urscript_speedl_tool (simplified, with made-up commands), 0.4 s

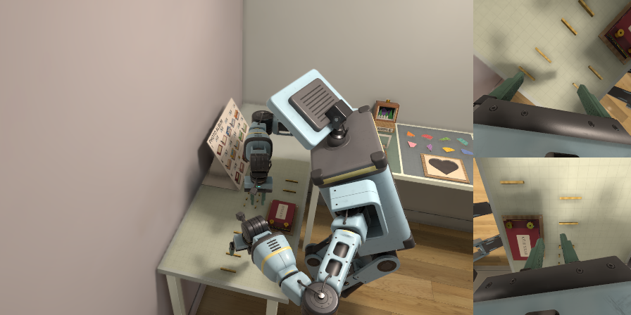R 87 1085 1098, 1 100 -1, -100 1 5, 32. L 37 1109 873, -10 94 34, 97 1 26, 106. Base. Camera 1222, 0 61 79, 100 0 0

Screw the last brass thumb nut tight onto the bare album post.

right: speedl(in_tool([-0.010, 0.041, -0.016, 0.00, -0.01, -0.07]), a=5)
right: rq_move(181)
left: speedl(in_tool([0.000, 0.000, 0.000, 0.00, 0.00, 0.00]), a=5)
left: rq_move(8)
set_base([0.000, 0.000, 0.000])
